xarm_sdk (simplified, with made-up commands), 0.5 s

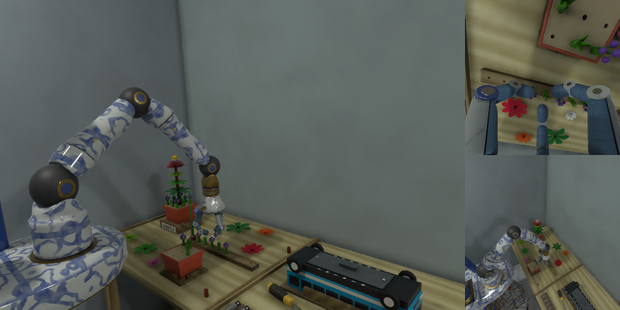R 539 -33 104, -2 2 -100, 23 97 1, 31, tips 0 -23 132, 20 12 133, -20 12 133. Base. Camera -190 -902 599, 69 70 -18, 70 -71 -6
arm.set_servo_cartesian([539.3, -32.9, 104.4, 179.4, -1.3, 166.5])
arm.set_gripper_position(185)
arm.move_thumb(0.0, -23.3, 132.2)
arm.move_index(20.3, 11.7, 132.7)
arm.move_middle(-20.4, 11.8, 132.7)
base.move(0.0, 0.0, 0.0)

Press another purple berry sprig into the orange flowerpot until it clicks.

arm.set_servo_cartesian([586.0, -47.4, 68.8, 179.9, -0.1, 165.3])
arm.set_gripper_position(182)
arm.move_index(19.8, 12.1, 132.7)
arm.move_middle(-20.0, 11.2, 132.8)
base.move(0.1, 0.1, 0.0)
